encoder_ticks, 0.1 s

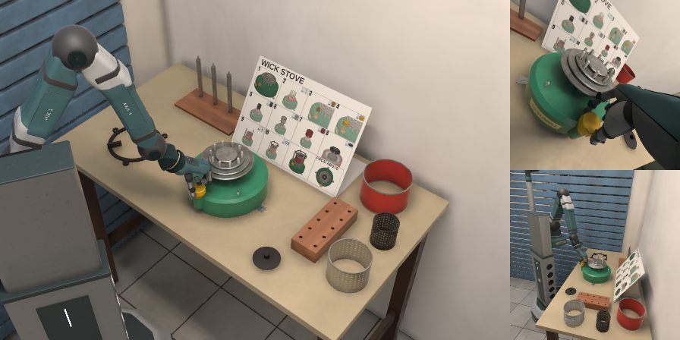R joints 91 25 139 -21 0, 68 -425 105, 0 -1 -100, -2 -100 1, 12, tips -5 28 125, 33 65 125, 6 44 70. Torso joints 667. Base. Camera -1193 -174 1427, 68 -23 -70, -32 -95 0
3082,2332,3630,1805,2050,12,-5,28,125,33,65,125,6,44,70,667,0,0,2048

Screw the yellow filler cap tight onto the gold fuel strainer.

3082,2333,3628,1808,2046,0,6,37,125,28,56,123,6,44,70,667,0,0,2048
